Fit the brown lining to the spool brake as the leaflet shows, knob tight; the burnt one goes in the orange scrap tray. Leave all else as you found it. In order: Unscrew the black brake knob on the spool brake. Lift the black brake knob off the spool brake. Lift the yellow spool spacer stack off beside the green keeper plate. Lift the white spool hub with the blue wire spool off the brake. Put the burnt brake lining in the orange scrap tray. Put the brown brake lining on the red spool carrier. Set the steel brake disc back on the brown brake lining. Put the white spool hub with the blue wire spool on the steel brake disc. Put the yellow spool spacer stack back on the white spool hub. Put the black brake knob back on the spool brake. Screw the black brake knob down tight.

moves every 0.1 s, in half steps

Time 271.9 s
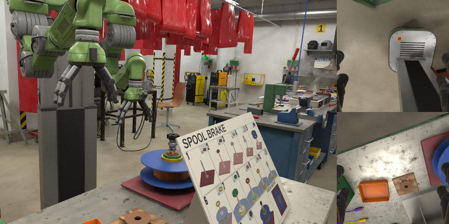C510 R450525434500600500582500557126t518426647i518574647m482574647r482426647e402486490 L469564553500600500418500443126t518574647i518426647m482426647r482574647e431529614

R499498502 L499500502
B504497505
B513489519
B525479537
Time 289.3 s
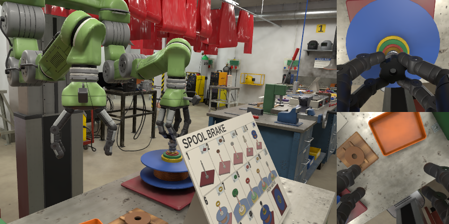C510 R458548397503600491404500473084t518450647i518550647m482550647r482450647e408506459 L510554460500600500433500426015t519512644i518482646m482488644r482514645e469504525

L500496503500388500500
L498496501500388500500m500509496r500489496
L498496501500388500500
L500496503500388500500
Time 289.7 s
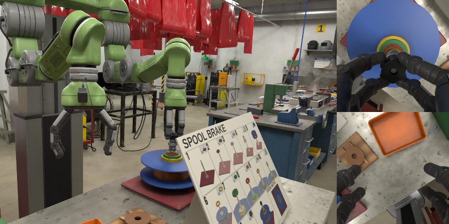C510 R458548397503600491404500473084t518450647i518550647m482550647r482450647e408506459 L510554460500600500510500401014t519512645i518483646m482490644r482511644e469509524

L500496503500388500500
L500496503500388500500
L500496503500388500500t499489496i500518493m500512495r500487495
L500496503500386500500
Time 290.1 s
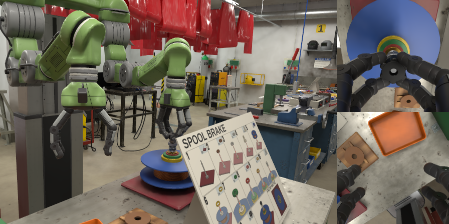C510 R458548397503600491404500473084t518450647i518550647m482550647r482450647e408506459 L510554460500600500581500441013t519512644i518484645m482490644r482512645e470513523

L498498504500388500500e504508495
L498498504500388500500e503500498
L498498504500388500500e503498498
L499496506500388500500e502500499
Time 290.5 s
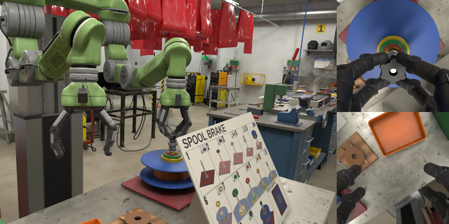C510 R458548397503600491404500473084t518450647i518550647m482550647r482450647e408506459 L510554459500600500598500520009t519511645i518486645m482490644r482511645e470514522

L499496506498388501500t499490496i500515495e502500499
L499498506498388501500e503498498
L496498505500388500500t499491496i500514495r500489495e503498498
L496498505500388500500t499492497i500513496m500510496r500490497e502500499
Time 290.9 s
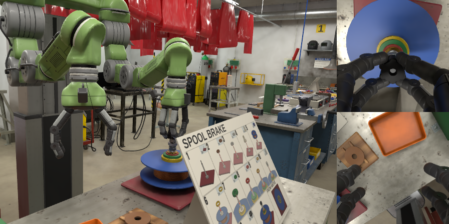C510 R458548397503600491404500473084t518450647i518550647m482550647r482450647e408506459 L510554460500600500551500586009t519510645i518486646m482490644r482511645e470514523

L496498505500388500500t499494498i500509497m500508497r500493498e502500499
L498498504500386500500t499496499i500505498m500506498r500495499e502498499
L498498504500386500500t499498499i500503499m500504499r500498499e503498498
L498498504498388501500t499499499i500502499m500502499r500499499e502500499
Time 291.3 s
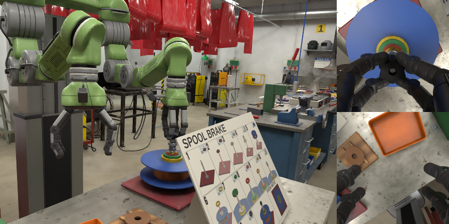C510 R458548397503600491404500473084t518450647i518550647m482550647r482450647e408506459 L510554460500600500460500592008t519510645i518487646m482489645r482511646e470514522

L498498504497388500500t500499500i500501500m500501500r500499500
L498498504500390500500t500501500i500501500m500500499r500501500
L498498504500402500500i500499500m500499500
L498498504500420500500t500502500i500499500m500498500r500502500
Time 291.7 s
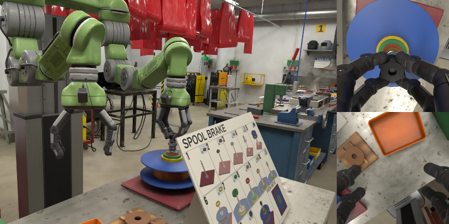C510 R458548397503600491404500473084t518450647i518550647m482550647r482450647e408506459 L510554460500600500407500536009t520511645i518486646m482488645r482512645e471517522

L498498504500444500500t500503500i500498500m500497500r500503500
L498498504500466500500t499508501i500494500m500493501r500508501
L498498504500494500500t499516501i500487500m500484501r500516501
L498498504500520500500t498518501i500485500m500481502r500518501
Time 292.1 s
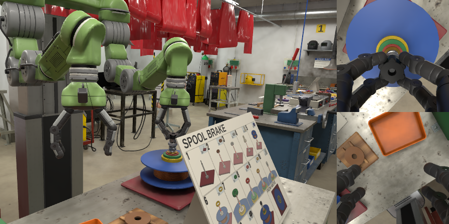C510 R458548397503600491404500473084t518450647i518550647m482550647r482450647e408506459 L509554460500600500400500510020t519518646i518483645m482486644r482517646e471518521

L501498504499546498500t499513501i500484501m500480502r500514501
L504498502500568500500t500502501i500488501m500484502r500503501
L501500502500590500500t500497501i500500501m500499501r500498501
L500498503500606500500t500496500i500505500m500505500r500497500
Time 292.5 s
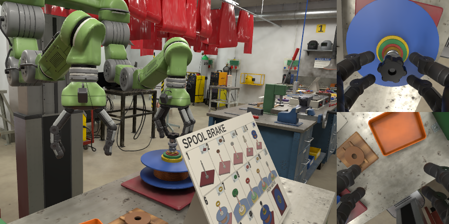C510 R458548397503600491404500473084t518450647i518550647m482550647r482450647e408506459 L510554460500600500416500554045t518528647i518468647m482467647r482528647e470516522

L498498504500612500500m500507500
L497498502500612500500
L497498502500610500500i500502500
L500498503500612500500
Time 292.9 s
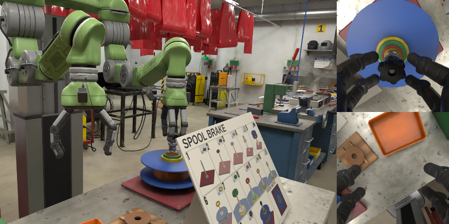C510 R458548397503600491404500473084t518450647i518550647m482550647r482450647e408506459 L510554460500600500484500599037t518526646i518473646m482473647r482526647e470513523

L500498503500612500500
L500500503500612500500
L500498503500612500500
L500498503502612499500
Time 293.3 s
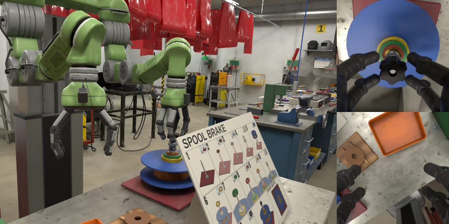C510 R458548397503600491404500473084t518450647i518550647m482550647r482450647e408506459 L510554460500600500563500578036t518526646i518474646m482474647r482526647e469509524

L498498504502612499500
L498498504500612500500
L500498503500612500500
L500498503500612500500
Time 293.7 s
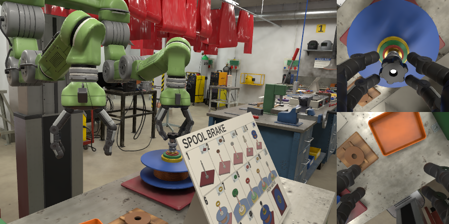C510 R458548397503600491404500473084t518450647i518550647m482550647r482450647e408506459 L510554460500600500599500516036t518526646i518474646m482474647r482526647e469505525

L498498501500612500500
L500498503500612500500e500492500
L500498503500612500500
L500498503500612500500e502500499
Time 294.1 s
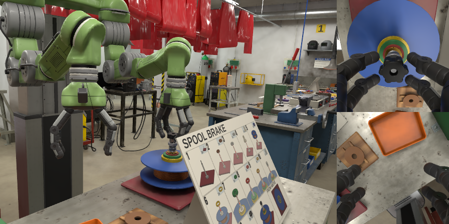C510 R458548397503600491404500473084t518450647i518550647m482550647r482450647e408506459 L510554460500600500578500438036t518526646i518474646m482474647r482526647e469502525

L498498504500612500500e502504499
L498500504500612500500
L500498503500612500500
L500498503500612500500
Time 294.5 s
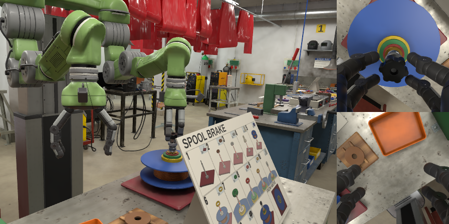C510 R458548397503600491404500473084t518450647i518550647m482550647r482450647e408507459 L510554460500600500496500400036t518526646i518474646m482474647r482526647e469501525

L498498501500612500500
L500498503500612500500
L500498503500612500500
L500498503500610500500t500497500i500502500m500503500r500497500
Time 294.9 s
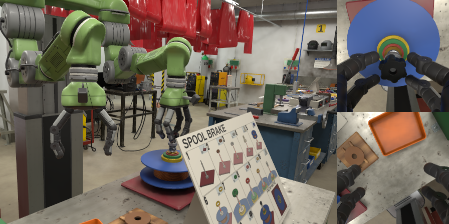C510 R458548397503600491404500473084t518450647i518550647m482550647r482450647e408507459 L510554460500600500423501436036t518526646i518474646m482474647r482526647e468497525

L497498502498604501500t500492500i500508500m500508500r500492500
L498500504498592501500t500494500i500506500m500506500r500494500
L500500503500558500500t500496499i500507498m500507498r500493498
Lt500493497i500513495m500512495r500488495
